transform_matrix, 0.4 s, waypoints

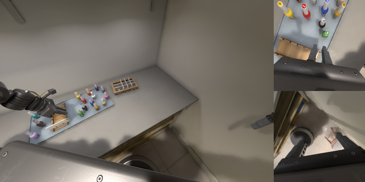R 364 -518 229, 0 0 -100, 0 -100 0, 110. L 332 513 106, 28 -20 -94, -58 -82 0, 18. Base. Head 10 48. Camera 128 14 618, 66 12 -74, 17 -98 0
right matrix: 1.000 -0.001 0.000 0.364 -0.001 -1.000 0.000 -0.518 0.000 0.000 -1.000 0.229; gripper: 0.110
left matrix: 0.767 -0.575 0.285 0.332 -0.539 -0.818 -0.201 0.513 0.348 0.001 -0.937 0.106; gripper: 0.018
base: 0.000 0.000 0.000
head: 0.175 0.833

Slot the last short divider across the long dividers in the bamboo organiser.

right matrix: 1.000 -0.001 0.000 0.364 -0.001 -1.000 -0.001 -0.518 0.000 0.001 -1.000 0.229
left matrix: 0.661 -0.710 0.243 0.274 -0.667 -0.704 -0.243 0.555 0.343 -0.001 -0.939 0.104
head: 0.174 0.833
